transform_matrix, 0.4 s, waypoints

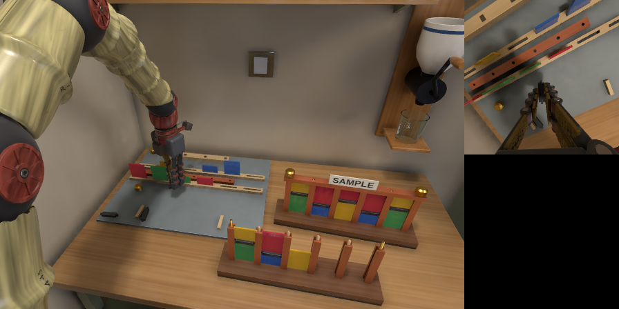R 526 390 898, 0 1 -100, 9 -100 -1, 13. Base. Camera 119 -228 1490, 61 55 -57, 66 -75 -2
matrix: 0.996 0.085 0.005 0.526 0.085 -0.996 0.009 0.390 0.005 -0.009 -1.000 0.898; gripper: 0.013
base: 0.000 0.000 0.000

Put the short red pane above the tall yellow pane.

matrix: 0.960 -0.280 -0.001 0.530 -0.280 -0.960 0.003 0.247 -0.002 -0.002 -1.000 0.941; gripper: 0.007
